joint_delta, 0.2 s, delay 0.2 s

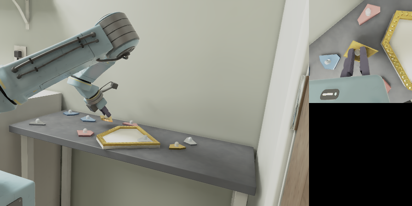R joints 47 58 69 119 -136 75 -93, 616 -54 58, 60 -27 -76, -41 -91 0, 14. Torso joints 425. Camera -265 -555 329, 93 31 -20, 34 -94 9

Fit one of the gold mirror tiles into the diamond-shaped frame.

R644489542502555368378486
